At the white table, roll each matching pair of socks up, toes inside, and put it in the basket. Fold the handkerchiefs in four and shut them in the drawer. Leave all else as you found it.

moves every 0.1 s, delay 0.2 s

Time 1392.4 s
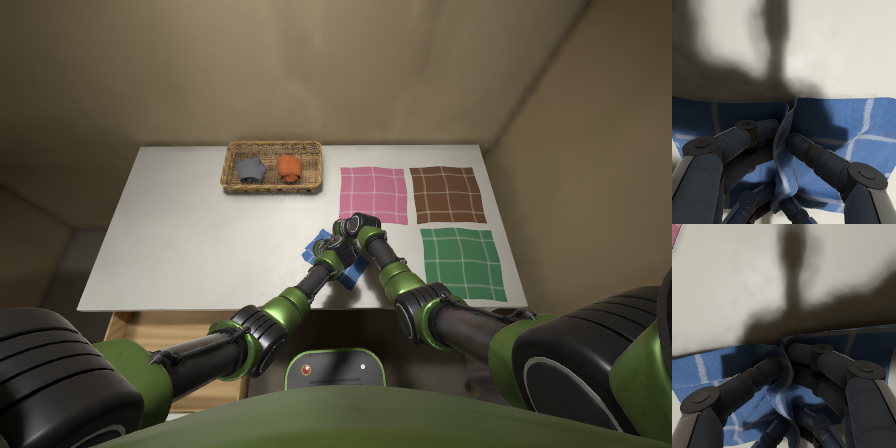C562 R509747359499600491576495435004t500490641i512512644m488511644e546647281 L496747344509600503424505565004t500510641i512488644m488488644e463648269 E497562

R500500499499500499500t500506498i500494498m500495498 Lt500494499i500506499m500505499
Rt500507498i500493498m500494498 L499501499499500499500t500493498i500506498m500506498
R499500500499500499500t500507497i500493498m500494498 L499500499499500499500t500493497i500507498m500506498
R499500500499500499500m500494498 L499500499499500499500
Rt500507497i500493498 Lt500495498i500505499
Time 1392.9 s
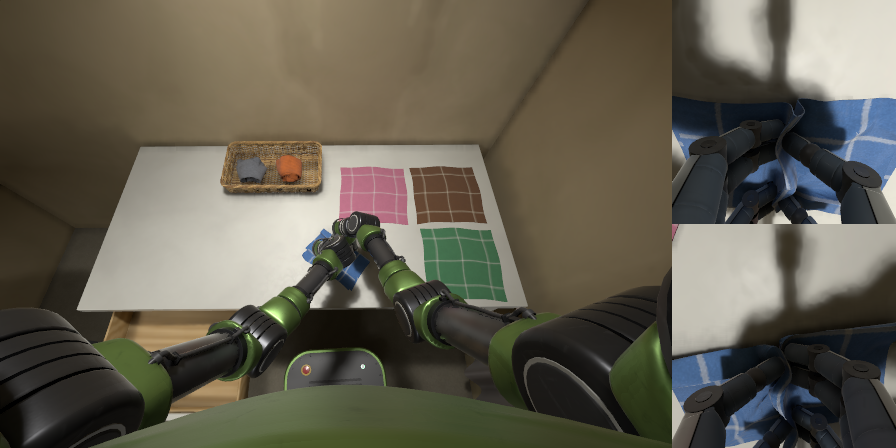C562 R509747359500599490575493435000t500492642i512509644m488509644e546646282 L497747344510599502425507565000t500507642i512492644m488491644e462648269 E497562

Lm500505499
Lt500496499i500504499
Lt500494498i500505498m500506498
Rt500508497m500494498 Lt500492497i500506498m500507498
Lm500508497
Li500507497
Lt500492496
Rm500493498
hold
Rt500508497i500492498
Rm500493497
Ri500492497
Rt500509496
hold
Ri500492497m500492497
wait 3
R500500499 L500500499
R500498499501500501500 L500498499
R501496498 L500496499501500501500
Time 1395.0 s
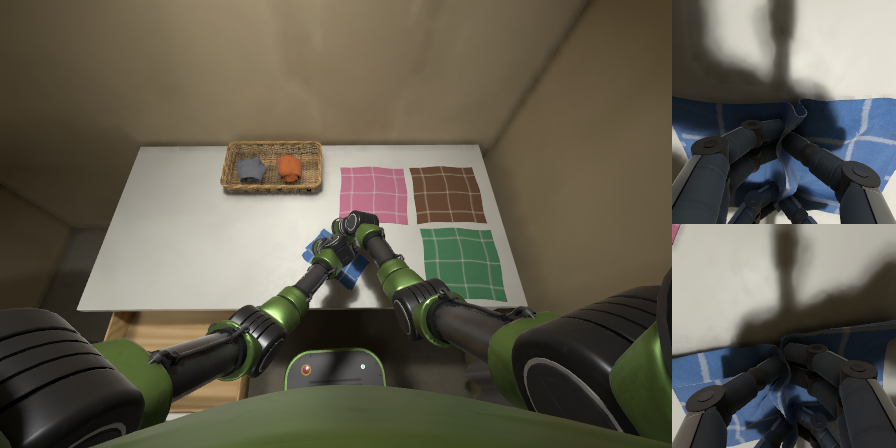C562 R509746359501599489575492435000t500492642i512509645m488508645e545646283 L497747344511599501425508565000t500507642i512492644m488491645e462648269 E497562

R501493498502500502500 L500492499502499502500m500508497
R500490498503500503500 L500490499503499503500
R500488498503500503500i500492497 L500487499503500503500
R500486499503500503500 L500487498503500503500
R501484499502500503500 L500485499502500503500
